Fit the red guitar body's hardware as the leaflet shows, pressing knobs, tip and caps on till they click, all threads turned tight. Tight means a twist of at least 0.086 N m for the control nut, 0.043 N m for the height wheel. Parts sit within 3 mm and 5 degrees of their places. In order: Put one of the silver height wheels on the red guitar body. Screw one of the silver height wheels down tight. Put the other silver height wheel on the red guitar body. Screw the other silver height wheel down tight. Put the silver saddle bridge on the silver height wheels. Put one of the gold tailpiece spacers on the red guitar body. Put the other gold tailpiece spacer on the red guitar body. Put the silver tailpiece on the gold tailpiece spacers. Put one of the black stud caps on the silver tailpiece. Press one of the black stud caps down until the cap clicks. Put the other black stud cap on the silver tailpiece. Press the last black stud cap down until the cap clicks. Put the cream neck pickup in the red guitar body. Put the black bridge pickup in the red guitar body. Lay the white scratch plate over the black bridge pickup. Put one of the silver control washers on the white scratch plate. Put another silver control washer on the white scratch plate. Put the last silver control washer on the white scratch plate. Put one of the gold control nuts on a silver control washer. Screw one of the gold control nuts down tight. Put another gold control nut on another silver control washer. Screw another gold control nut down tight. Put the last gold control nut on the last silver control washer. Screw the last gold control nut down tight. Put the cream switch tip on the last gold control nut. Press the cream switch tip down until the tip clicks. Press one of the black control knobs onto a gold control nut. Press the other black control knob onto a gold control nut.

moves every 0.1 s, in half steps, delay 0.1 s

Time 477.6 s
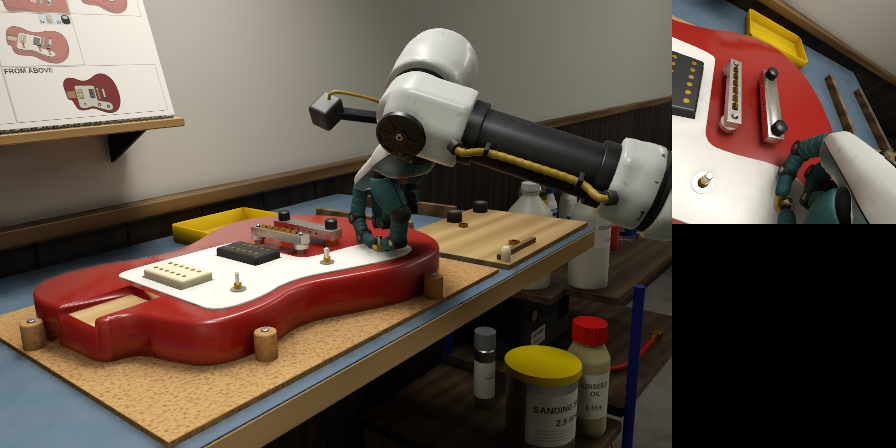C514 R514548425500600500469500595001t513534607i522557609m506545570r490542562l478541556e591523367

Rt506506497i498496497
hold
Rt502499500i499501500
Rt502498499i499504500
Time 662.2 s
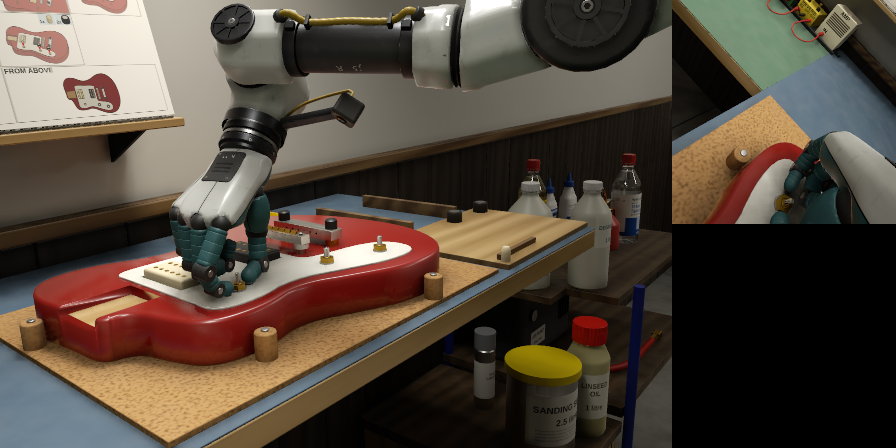C514 R477548395500600500454500411010t518530607i517565608m507544574r490540566l479539559e554486382

Ri501495500
Rt500501500i500495500
Rt500496499i500495500
Rt500501498i500496498
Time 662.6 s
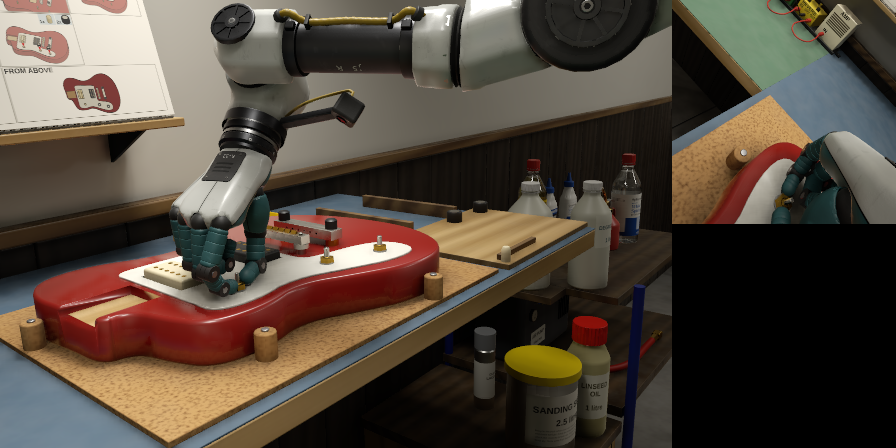C514 R477548395500600500454500411003t517533607i518559609m507544574r490540566l479539559e554486382

Rt501510494i502490493m500500498r500500497l500500498
Rt502518491i504484489m500500497l501500497
Rt502518491i504483488m500500497r500500497
Rt502519490i504480487m500500497r500500497l501501497
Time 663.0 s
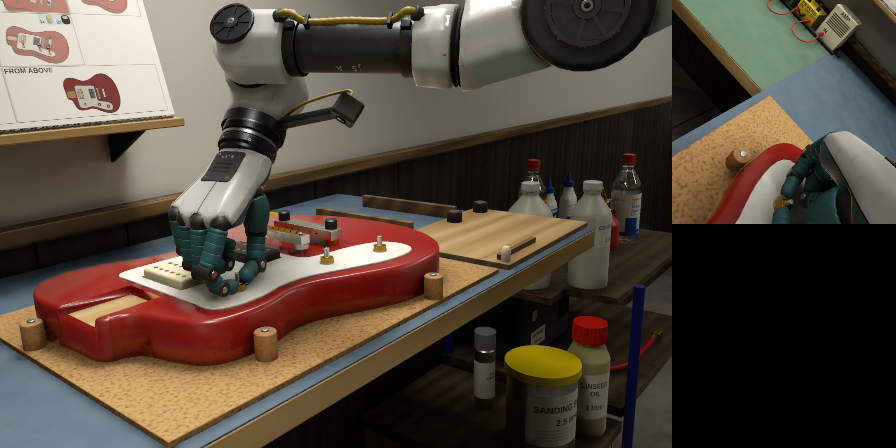C514 R477548395500600500454500411003t518534606i518558608m507544571r490540564l479539557e554486382

Rm500500497r500500497
Rm500500497r500500497l500500498
R504498499500506500500t502519489i504480486m500500497r500500497l500500498
R504498499500518500500
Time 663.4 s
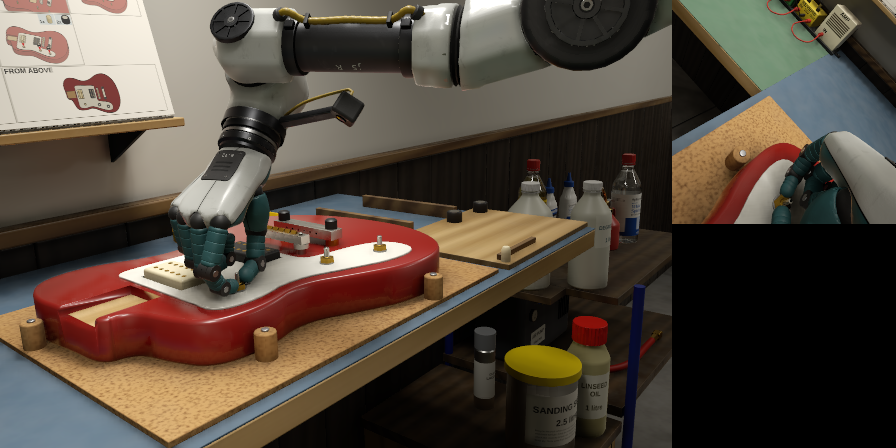C514 R477548395500600500454500411002t518534606i519558609m507544568r490540560l479540554e554487382

R504498499500526500500m500500497r500501497l500501498
R504498499500528500500
R502498498500530500500
R502498498500530500500i505480485m500501498r499501499l500501499
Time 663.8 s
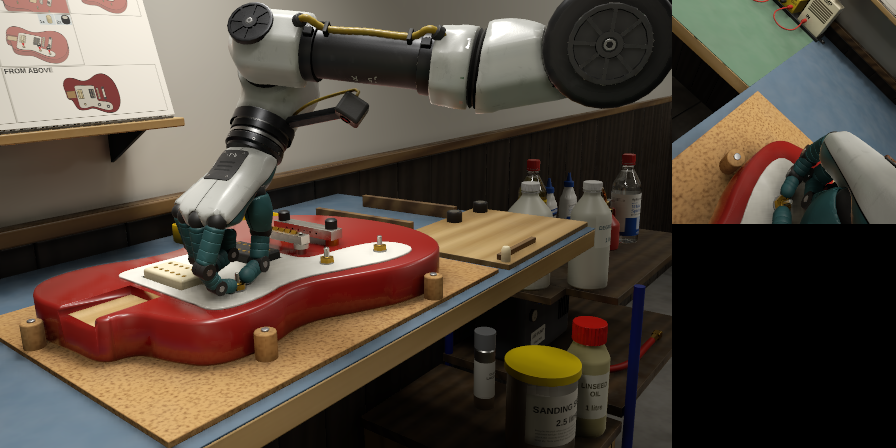C514 R477548395500600500440500420002t517534606i518559609m507544565r491541557l479541552e560496380

R502498498502530500500
R502498498502530500500
R502498500500530500500r500502499
R502498500500530500500
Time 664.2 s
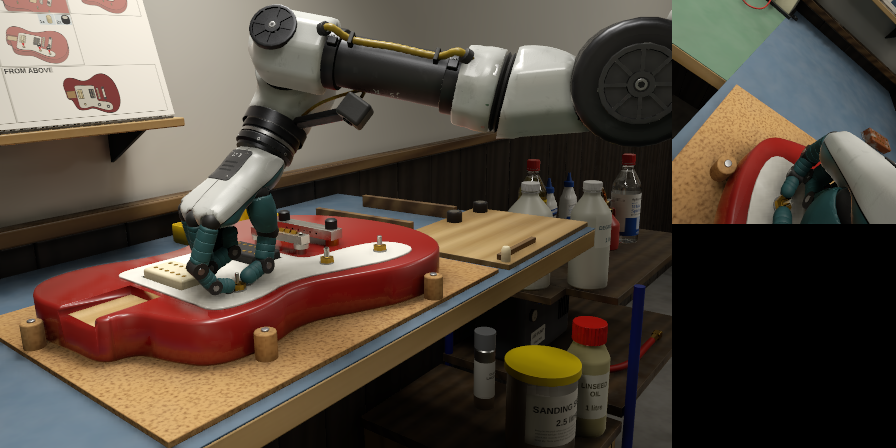C514 R477548395500600500424500435003t517534606i518559609m507545563r490542556l478542551e565502378

R502498500500530500500
R502498500500530500500
R502498500500526500500
R502498500502520500500
